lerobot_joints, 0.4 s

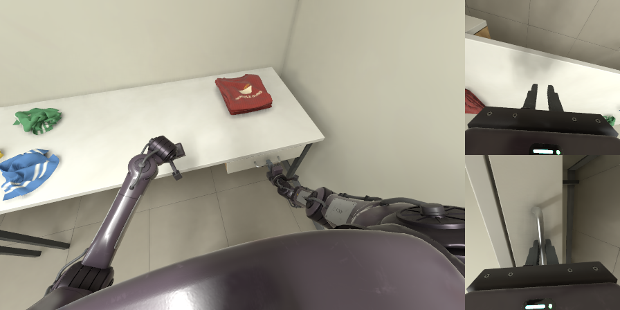R joints 29 18 -138 9 44 -28 40, 574 -349 709, 95 0 -31, -31 0 -95, 12. L joints 19 16 -30 94 -19 -79 59, 587 118 929, 49 9 -87, -16 99 0, 20. Torso joints 830. Base. Head -15 55. Camera 129 -21 1530, 55 -15 -82, -26 -97 0
{"right_j1.pos": 29.1, "right_j2.pos": 17.7, "right_j3.pos": -137.9, "right_j4.pos": 9.2, "right_j5.pos": 44.5, "right_j6.pos": -27.8, "right_j7.pos": 39.7, "right_grip.pos": 11, "left_j1.pos": 19.3, "left_j2.pos": 15.6, "left_j3.pos": -30.2, "left_j4.pos": 94.0, "left_j5.pos": -19.0, "left_j6.pos": -78.7, "left_j7.pos": 59.4, "left_grip.pos": 18, "t1.pos": 830.2, "forward.pos": 0.0, "left.pos": 0.0, "turn_left.pos": 0.0, "pan.pos": -15.1, "tilt.pos": 54.9}

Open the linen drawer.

{"right_j1.pos": 24.1, "right_j2.pos": 22.3, "right_j3.pos": -107.8, "right_j4.pos": 18.9, "right_j5.pos": 53.1, "right_j6.pos": -11.0, "right_j7.pos": 13.0, "right_grip.pos": 7, "left_j1.pos": 19.1, "left_j2.pos": 15.8, "left_j3.pos": -30.4, "left_j4.pos": 94.1, "left_j5.pos": -18.9, "left_j6.pos": -78.6, "left_j7.pos": 59.5, "left_grip.pos": 18, "t1.pos": 831.6, "forward.pos": 0.1, "left.pos": -0.1, "turn_left.pos": 0.0, "pan.pos": -15.1, "tilt.pos": 54.8}
